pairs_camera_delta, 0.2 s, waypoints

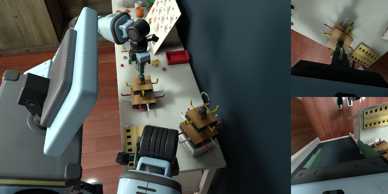R 36 233 666, 4 66 75, -13 -74 66, 110. L -20 -121 1132, 3 66 75, 42 67 -61, 4. Base. Camera 1837, -3 -66 -75

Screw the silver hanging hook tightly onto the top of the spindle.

R: position x=+0 y=+1 z=+0 | L: position x=+0 y=+0 z=+0 rotation rx=+0.9 ry=+18.5 rz=+20.9 grip=-4 | base forward=+0 left=+0 turn_left=+0.0
